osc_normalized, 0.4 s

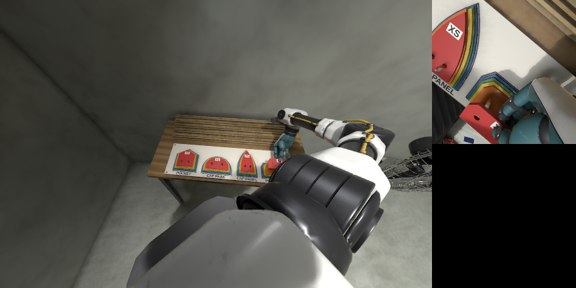R 139 -518 82, -63 70 -34, 35 -13 -93, 0, tips 17 40 123, 21 54 126, 5 52 124, -12 50 121, -27 50 108. Base. Head -37 55. Camera 49 -51 727, 46 -34 -82, -60 -80 0

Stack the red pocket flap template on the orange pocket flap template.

[-0.027, 0.002, -0.071, 0.024, 0.012, -0.001, 1.00, 0.000, 0.000, 0.000, 0.000, 0.000, 0.000, 0.000, 0.000, 0.000, 0.000, 0.000, 0.000, 0.000, 0.000, 0.000, 0.000, 0.000, 0.000, 0.000, 0.000]
